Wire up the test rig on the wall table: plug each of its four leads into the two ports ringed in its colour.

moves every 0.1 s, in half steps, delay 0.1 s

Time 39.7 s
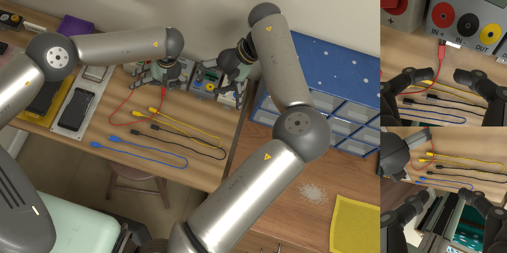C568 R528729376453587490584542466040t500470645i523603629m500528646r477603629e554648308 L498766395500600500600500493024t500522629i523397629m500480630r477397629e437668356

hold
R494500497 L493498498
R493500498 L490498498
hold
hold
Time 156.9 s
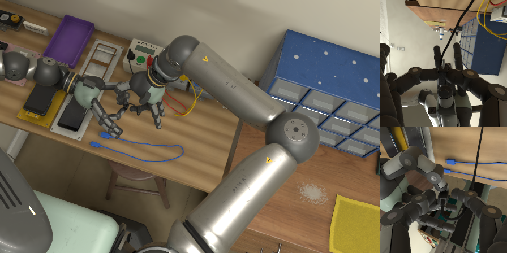C568 R471737363449586490584547471020t500480645i523603629m500518647r477602629e555661311 L471740363591526468533499594007t500511628i523421645m500487629r477422645e337690361

R499502496t500505500m500495500
Rt500505500m500495500
Rt500505500m500494500
Rt500501500m500499500
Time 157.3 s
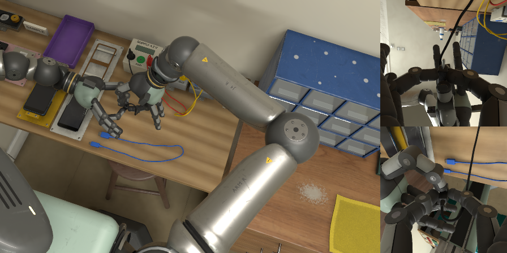C568 R471738362449585490584547471010t500485645i523603629m500513647r477602629e555661311 L471740363591526468533500594007t500511628i523421645m500487629r477422645e337690362

Rt500512495i500497503m500481492r500498502
Rt500524488i500494505m500465479r500494505
Rt500531482i500494505m500456468
Ri500494505r500494505
Ri500494505r500494505
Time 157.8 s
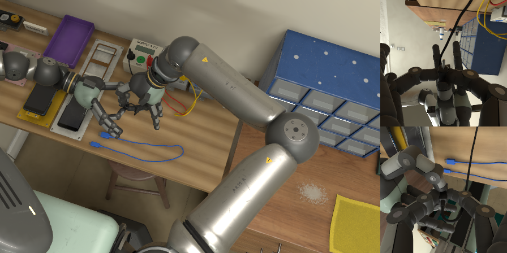C568 R471738362449586490584546471005t500487645i523598633m500511647r477598633e555661311 L471740363591526468533499594007t500511628i523421645m500487629r477422645e337690362

Ri500494505r500493505
Ri500494504r500493505 Lt500490493i500501500m500517490
Ri500496503r500493504 Lt500495497m500509496
Ri500497502r500493504 Lt500501500i500499500m500501500
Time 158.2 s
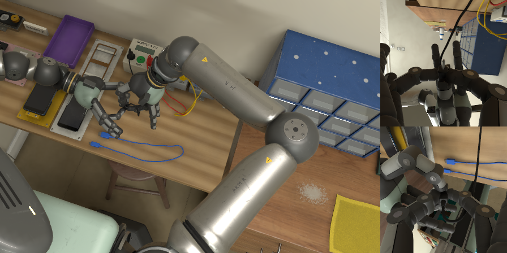C568 R471738362449586490584546471005t500488644i523591638m500511647r477591639e555661311 L471740363591526468533500594007t500511628i523422645m500487629r477422645e337690362

Ri500497502 Li500499500m500499500
Ri500499501r500494503 Lt500501500
Lm500499500
Lt500501500m500499500
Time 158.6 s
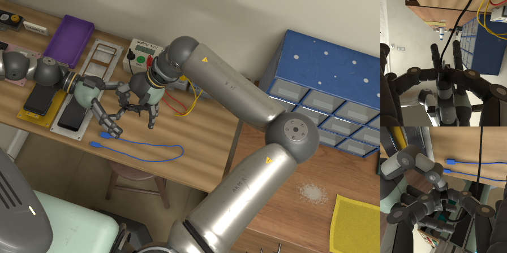C568 R471738362449586490584546471005t500488644i523588640m500511647r477584643e555661311 L471740363591526468533499594010t500513629i523421645m500486630r477422645e337690362

Rr500496502 Lt500506500i500497499m500495500r500497499
Lt500511501i500487493m500491500r500487493
R500500497 Lt500510500i500486492m500493501r500483490
Lt500505500i500487492m500497501r500484489
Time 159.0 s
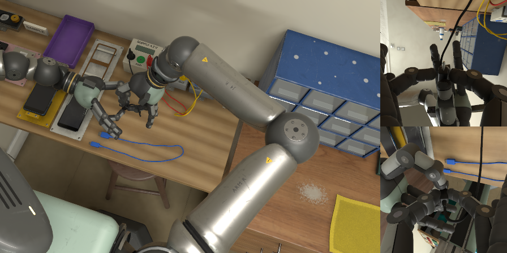C568 R471738362449585490584547471005t500488644i523588641m500511647r477579645e555661311 L471740363591526468533500594019t500518629i523417643m500481630r477418643e337690362

Li500489492m500500501r500490492
Li500492493m500501500r500492493
L490498501i500495495
L477498505i500496496r500496497
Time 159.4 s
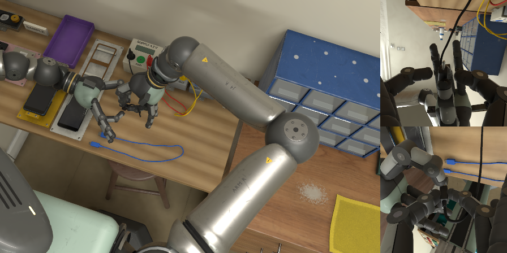C568 R471738362449585490584547471005t500488644i523588641m500511647r477578645e555661311 L471740363591526468533500594027t500523629i523402633m500478631r477402632e337690362

L467500506500500503500i500496496
L462502503503500509500i500493494
R503498503499504499500 L461508493505500520500
R510498510494512497500 L462514483510500531500i500496496
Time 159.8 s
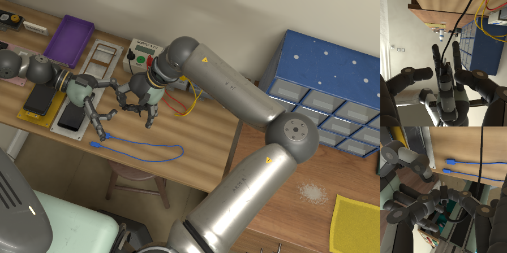C568 R471738362449585490584547471005t500488644i523588641m500511647r477578645e555661311 L465741364590529469533500594027t500523629i523401633m500479631r477397629e332688359

R519500520492524494500 L460520472514500544500
R529502531488536493500 L459524465517500553500
R535504541486546491500 L457524463518498554500e516448518
R539504548482552489500 L456526462518500557500
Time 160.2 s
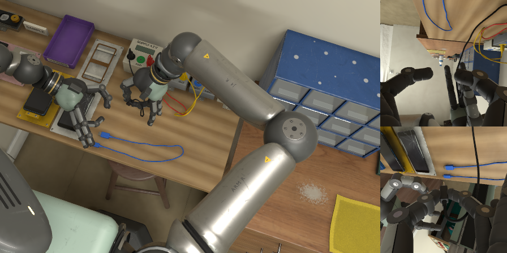C568 R475738367451587493579541454005t500488644i523588641m500511647r477578645e555661311 L455746359578557473532501595027t500523629i523398629m500479631r477397629e329680358

R542504551481556488500 L462532465518500557500
R542504554481556488500 L467538471518500557500
R542504554481556488500 L477546478518498557500
R544504552482558489500 L488556484518498557500e648466559
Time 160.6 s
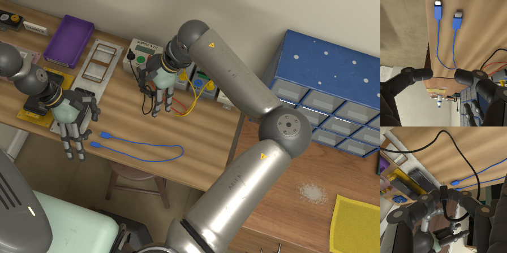C568 R484739379457590500556526421005t500488644i523588641m500511647r477578645e552662314 L446753353548586484531501595027t500523629i523398629m500479631r477397629e340670365

R544504552486560491500 L496556487518498552500
R544504552488560493500 L498548489515500546500
R542502551489560494500 L496538490512500536500
R539502551489560494500 L496528493509500524500
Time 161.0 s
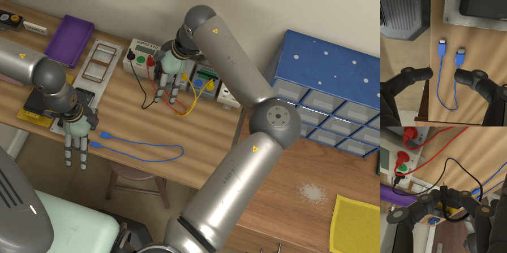C568 R493741391464593506517513402005t500488644i523588641m500511647r477578645e547662318 L443765351512599496529500596027t500523629i523398629m500479631r477397629e371665375

R539504551489560494500 L497516494504500513500
R538506552489560494500
R531518542490560495500
R519538529492560497500
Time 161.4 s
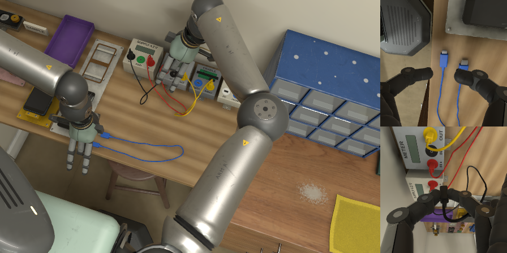C568 R503742403472595512473504404005t500488644i523588641m500511647r477578645e541664323 L443770350500600500529500596027t500523629i523398629m500479631r477397629e382666376

R509548516493554498500
R504548507496546498500
R501542501499534499500
R500536500500518500500
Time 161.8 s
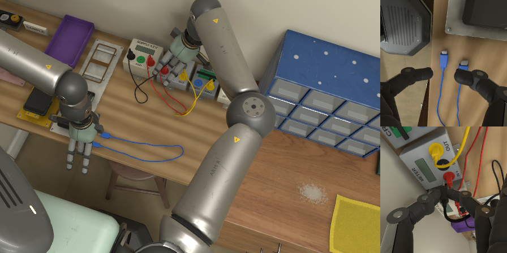C568 R506752408480597516437500423005t500488644i523588641m500511647r477578645e539671325 L443770350500600499529500596027t500523629i523398629m500479631r477397629e382666376

R499524499500506500500
hold
hold
hold
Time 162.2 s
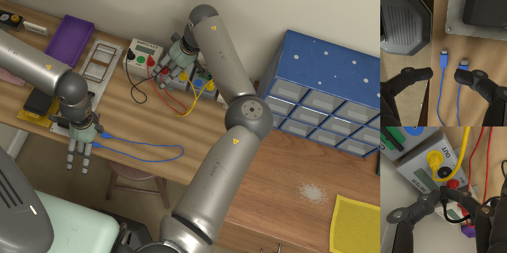C568 R506757408481597518430500428005t500488644i523588641m500511647r477578645e539674325 L443770350500600499529500596027t500523629i523398629m500479631r477397629e382666376

L499498499501500501500
R500498497
R502500496
R505508487503500503500
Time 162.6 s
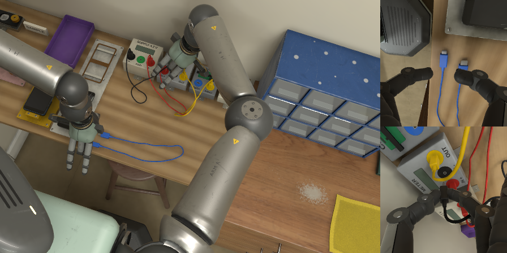C568 R506757408481597518430500428005t500488644i523588641m500511647r477578645e539674325 L443770350500600500529500596027t500523629i523398629m500479631r477397629e383666376

R506516480504500504500
R506514483
R503510492
R497508500
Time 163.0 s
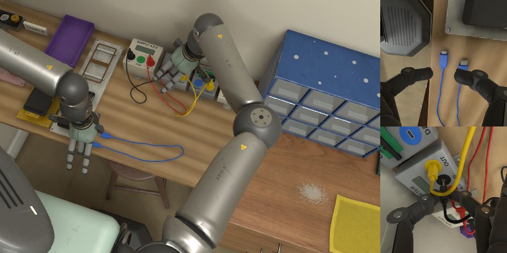C568 R507760406479596519430500428005t500488644i523588641m500511647r477578645e543676322 L443770350500600500529500596027t500523629i523398629m500479631r477397629e383666376

R494506503
hold
hold
hold
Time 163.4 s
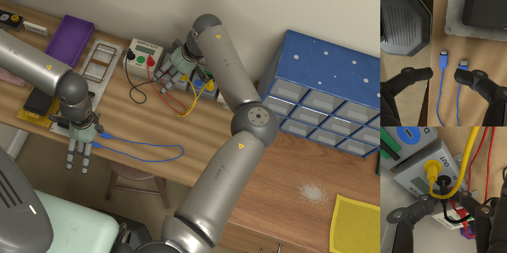C568 R507761407479596519431499428005t500488644i523588641m500511647r477578645e542677322 L443770350500600500529500596027t500523629i523398629m500479631r477397629e383666376

R500498497
hold
R497502500
R494506500
R493506501
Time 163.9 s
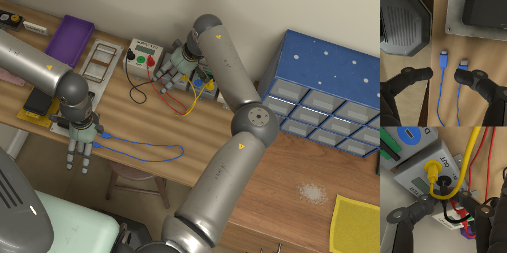C568 R507762407479596519430500428005t500488644i523588641m500511647r477578645e542677323 L443770350500600500529500596027t500523629i523398629m500479631r477397629e383666376

R494506503
R496506501
R499506499
R500508494
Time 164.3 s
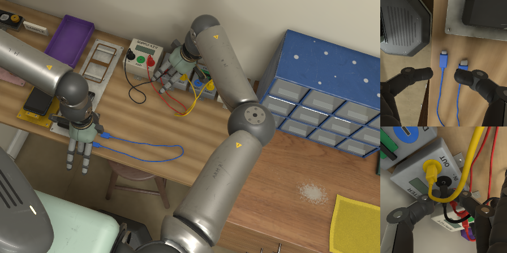C568 R506764407479596519430499428005t500488644i523588641m500511647r477578645e541678323 L443770350500600500529500596027t500523629i523398629m500479631r477397629e383666376

R500508494
R500506494
R502506496
R500506497500500500500
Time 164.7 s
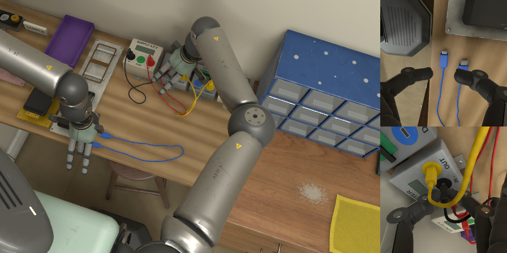C568 R506765407479596520431500428005t500489644i523588641m500511647r477578645e541679323 L443770350500600500529500596027t500523629i523398629m500479631r477397629e383666376

hold
hold
hold
R500510497
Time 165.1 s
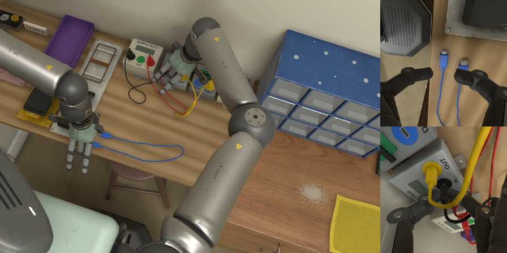C568 R506765407479596520431500428005t500489644i523588641m500511647r477578645e541679323 L443770350500600500529500596027t500523629i523398629m500479631r477397629e383666376

R502514496
R500518494
R502520496
R503522494
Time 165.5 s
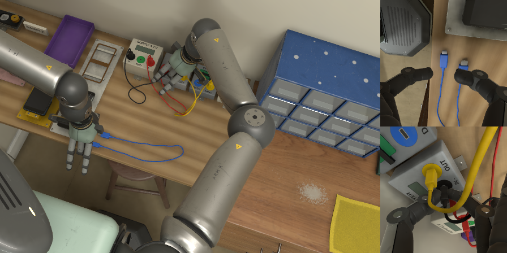C568 R506766407479596520431500428004t500489644i523588641m500511647r477578645e541680323 L443770350500600500529500596027t500523629i523398629m500479631r477397629e383666376

R502526493
R503528494
R504528493
hold
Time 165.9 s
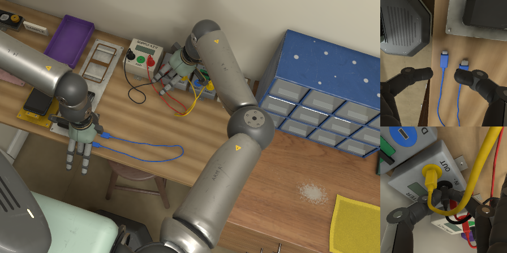C568 R506766407479595521431500428004t500490643i523588641m500512647r477578645e541680323 L442769350500600500529500596027t500523629i523398629m500479631r477397629e383666376

R503528492
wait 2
R503530494493502498500
R503532494
R503534494493500498500
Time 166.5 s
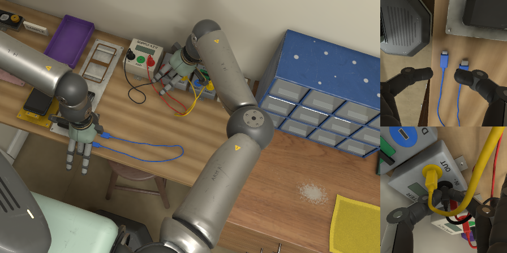C568 R506766407478596520430499428004t500490643i523588641m500512646r477578645e540680324 L442770350500600500529500596027t500523629i523398629m500479631r477397629e383666376

R504532493
hold
hold
R503520492t500523488i500503498m500459474r500502499
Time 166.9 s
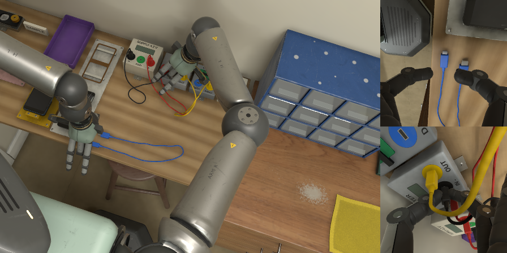C568 R506767408478596518430498428004t500491642i523588641m500513646r477578645e538680325 L442769350500600500529500596027t500523629i523398629m500479631r477397629e383666376

R503510492t500511495i500504497m500475487r500512494
R503504492t500497501i500511492m500496498r500516491e499496501
R503500492500500497500t500491502i500509493m500504500r500519487e501494501 L500498497
R500490494502500496500t500491502i500508494m500505500r500514489e498490504
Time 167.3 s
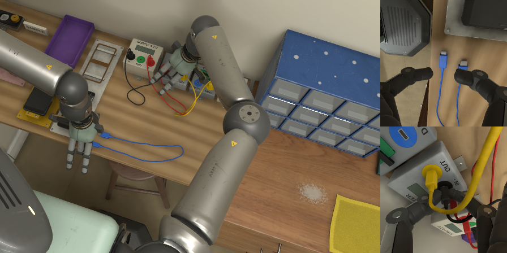C568 R506766408479596517430497428008t500488643i523593637m500513646r477590639e539679325 L443770350500600500529500596027t500523629i523398629m500479631r477397629e383666376

R496480496503500494500t500492502
R490474498502500496500t500497501i500504497r500505496
R490476498i500504496m500501500
R493484501t500501500i500504496m500499500
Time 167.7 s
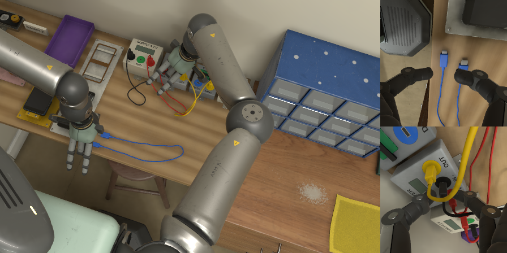C568 R505763407482597518430500428019t500480645i523598633m500518647r477603629e540677324 L443769350500600500529500596027t500523629i523398629m500479631r477397629e383666376

Rm500499500
Ri500505496
hold
R499498496t500502500m500499500
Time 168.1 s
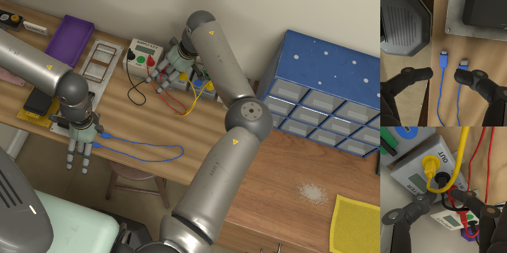C568 R505762408482597518430500428018t500481645i523599633m500517646r477603629e539676325 L443770350500600500529500596027t500523629i523398629m500479631r477397629e383666376

Rt500506500m500495500
hold
Rt500506500m500495500
Rt500506500m500495500
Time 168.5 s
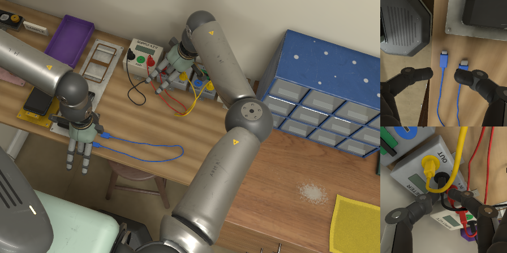C568 R505761407482597518430500428010t500486645i523601630m500513647r477603629e539676325 L443770350500600500529500596027t500523629i523398629m500479631r477397629e383666376

Rt500506500m500495500
Rt500500499m500495500
Rt500506498m500492497
Rt500508497i500499500m500490496r500498502
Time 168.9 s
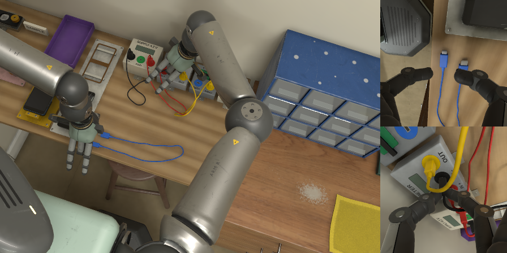C568 R505761408482597518430500428003t500488645i523601630m500510647r477603629e539676325 L443770350500600500529500596027t500523629i523398629m500479631r477397629e383666376

Ri500499501r500497502
R500502497t500508497i500498501m500490496r500497503
R500506497t500509497m500488495r500497502
R502512496t500510496i500499501m500487494r500495504
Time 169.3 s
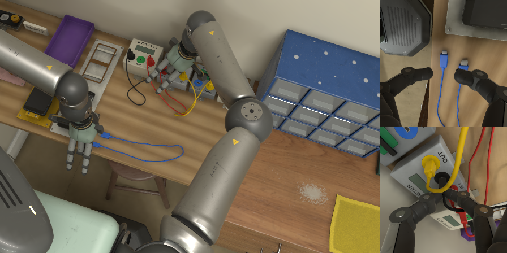C568 R505761408481597518430500428001t500490645i523598633m500509647r477600632e539676325 L443770350500600500529500596027t500523629i523398629m500479631r477397629e383666376

R500518494i500496503m500486493
R503524494t500511495i500495504m500485493r500496503
R503530494
R504536493t500506498i500498502m500490497r500498501
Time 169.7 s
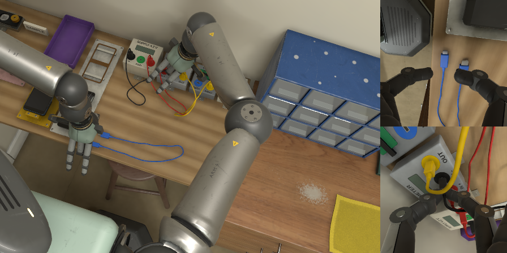C568 R505762408481596519430500428000t500491645i523595635m500509646r477595636e539676325 L442769349500600500529500596027t500523629i523398629m500479631r477397629e383666376

R504536493i500499500m500491497r500499500
R504538493i500501499r500501499
Ri500504497m500491498r500502499
hold
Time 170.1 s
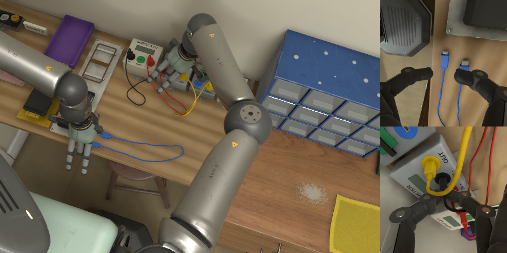C568 R505763408481596520430501428001t500491645i523592638m500509645r477594636e539677325 L442770349500600500529500596027t500523629i523398629m500479631r477397629e383666376

hold
Rr500501499
R505528487t500506498 L501500499
R503518489t500500499i500502498m500498500r500502498 L501512499
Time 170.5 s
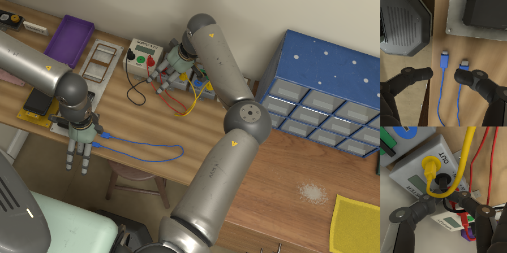C568 R505763408481596519430501428001t500490645i523598633m500509645r477595635e539677325 L442770350500600500529500596027t500523629i523398629m500479631r477397629e383666376

R505510490t500489500i500504497m500510501r500505496 L503524497
R505504490t500482500m500518501r500506495 L503534497
R503494492t500481500m500520501r500505496 L503536494
R497472497i500503497m500513501 L500532494
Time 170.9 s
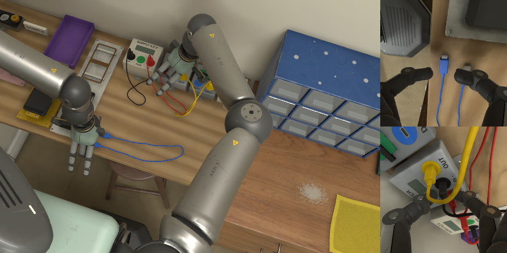C568 R506764407481597518430500428023t500479645i523600631m500520646r477600631e539677324 L443776350499600500529500596027t500523629i523398629m500479631r477397629e384669376

R496458498501500499500t500494500i500502498m500505501 L497528494
R492446497509500492500m500501500 L497524497
R490438495518500484500 L499518499
R488434490528500471500 L500508497
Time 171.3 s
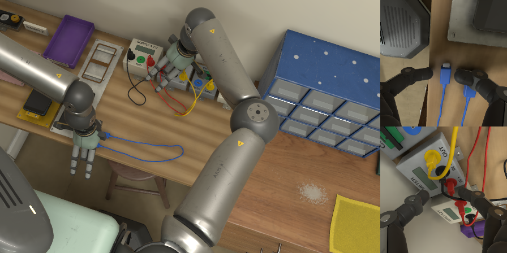C568 R505754407486596522430506428040t500470645i523603629m500528647r477602629e541673323 L443782349499600500529500596027t500523629i523398629m500479631r477397629e385674376

R488432484537498463500 L500504497
R481438474535486464500
R477446470525472471500
R474464464508458482500e518470481 Lm500500501
